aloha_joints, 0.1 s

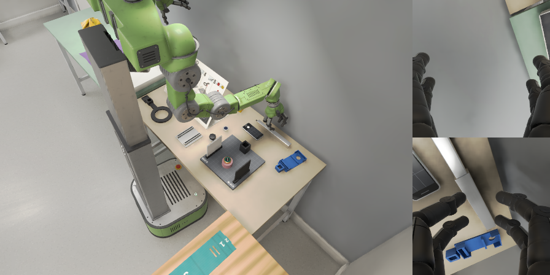R joints 2 -1 52 39 17 -94 41, 585 -261 84, 19 -20 -96, 95 -21 23, 37, tips 18 -26 146, 18 26 146, -18 26 147, -18 -26 146. L joints 55 -34 91 89 146 152 60, 387 445 440, 61 10 -79, -76 38 -53, 126, tips 18 74 147, 18 -74 147, -18 -74 147, -18 74 147. Torso joints 782. Base. Camera -234 -891 1203, 32 53 -79, 85 -52 0
[0.967, -0.589, 1.582, 1.553, 2.541, 2.649, 1.056, 1.00, 0.018, 0.074, 0.147, 0.018, -0.074, 0.147, -0.018, -0.074, 0.147, -0.018, 0.074, 0.147, 0.032, -0.015, 0.909, 0.676, 0.296, -1.640, 0.717, 0.29, 0.018, -0.026, 0.146, 0.018, 0.026, 0.146, -0.018, 0.026, 0.147, -0.018, -0.026, 0.146, 0.782, 0.000, 0.000, 0.000]

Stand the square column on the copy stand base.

[0.967, -0.590, 1.582, 1.553, 2.541, 2.649, 1.055, 1.00, 0.018, 0.074, 0.147, 0.018, -0.074, 0.147, -0.018, -0.074, 0.147, -0.018, 0.074, 0.147, 0.024, 0.056, 0.865, 0.617, 0.290, -1.676, 0.600, 0.29, 0.018, -0.027, 0.146, 0.018, 0.027, 0.146, -0.018, 0.026, 0.147, -0.018, -0.026, 0.146, 0.782, 0.000, 0.000, 0.000]
